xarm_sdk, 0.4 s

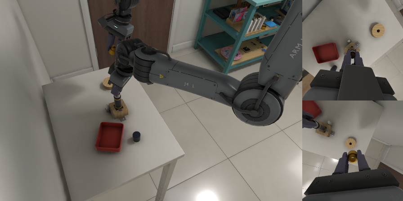R 400 -147 189, 28 7 -96, 77 -61 18, 29. L 394 24 135, 26 -16 -95, -54 -84 0, 14. Base. Camera 365 566 726, -12 -63 -77, -99 12 6
right.set_servo_cartesian([399.9, -147.5, 189.0, 169.5, -13.3, 53.8])
right.set_gripper_position(263)
left.set_servo_cartesian([393.5, 23.5, 135.0, -179.9, -17.8, -32.6])
left.set_gripper_position(128)
base.move(0.0, 0.0, 0.0)

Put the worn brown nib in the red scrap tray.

right.set_gripper_position(1)
left.set_servo_cartesian([392.9, 24.0, 143.0, -179.9, -17.7, -32.5])
left.set_gripper_position(93)
base.move(-0.1, 0.0, 0.0)
